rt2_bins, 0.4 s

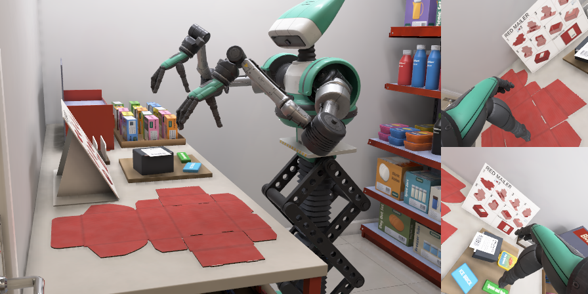R 504 -93 1186, 0 0 -100, 100 0 0, 96, tips 15 -12 123, 21 106 124, 4 106 125, -13 107 122, -28 104 102. L 479 277 1123, 0 0 -100, -100 0 0, 96, tips 15 12 123, 21 -106 124, 4 -106 125, -12 -107 122, -28 -104 102. Base. Camera 788 1708 1379, -25 -94 -22, -97 25 1

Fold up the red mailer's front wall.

0 128 128 128 128 128 128 0 128 128 128 128 128 128 128 128 128 128 128 128 128 128 128 128 128 128 128 128 128 0 128 128 128 128 128 128 128 128 128 128 128 128 128 128 128 133 207 131
